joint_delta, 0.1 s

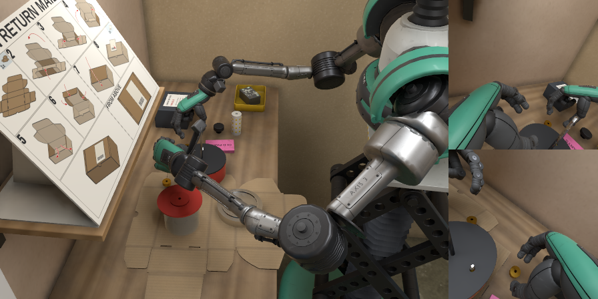R joints 32 24 -29 86 41 -63 9, 563 -119 66, -7 20 -98, 95 32 0, 38, tips 15 20 124, 24 74 125, 7 74 125, -10 40 66, -21 39 60. L joints 46 44 -63 89 100 -20 17, 547 37 131, -6 -82 -56, -99 14 -10, 45, tips 15 -14 125, 24 -74 125, 6 -75 125, -9 -40 66, -21 -39 59. Torso joints 319. Base. Camera 238 883 839, 17 -76 -62, -98 -22 0

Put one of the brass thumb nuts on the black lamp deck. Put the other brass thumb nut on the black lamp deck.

R544481483393581531353499t500500500m500500500r499500500l500500499 L599467434435404396551489t500490499i500506499m500506499r499500499l500501500 B500500500
